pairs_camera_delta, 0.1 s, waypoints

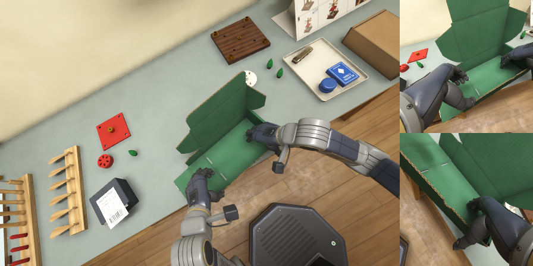R 232 49 653, 31 40 86, -76 -44 47, 96, tips 15 -12 123, 21 106 124, 4 106 124, -13 107 122, -28 104 102. L 50 156 563, 53 7 85, 50 78 -38, 47, tips 15 -16 124, 21 -78 125, 4 -77 125, -13 -79 121, -28 -78 109. Base. Camera 1484, -18 -35 -92

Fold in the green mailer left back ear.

R: position x=+8 y=+10 z=+13 rotation rx=-2.8 ry=+3.2 rz=-0.7 grip=-9 thumb thumb_x=+0 thumb_y=-1 thumb_z=+0 index index_x=+0 index_y=+0 index_z=+0 middle middle_x=+0 middle_y=-9 middle_z=+4 little little_x=+0 little_y=+0 little_z=+0 | L: position x=-51 y=+3 z=+10 rotation rx=+3.2 ry=+4.7 rz=-7.3 grip=-5 thumb thumb_x=+0 thumb_y=-3 thumb_z=+0 index index_x=+0 index_y=+3 index_z=+0 middle middle_x=+0 middle_y=+3 middle_z=+0 ring ring_x=+0 ring_y=+3 ring_z=+0 little little_x=+0 little_y=-1 little_z=+0 | base forward=+0 left=+0 turn_left=+0.0
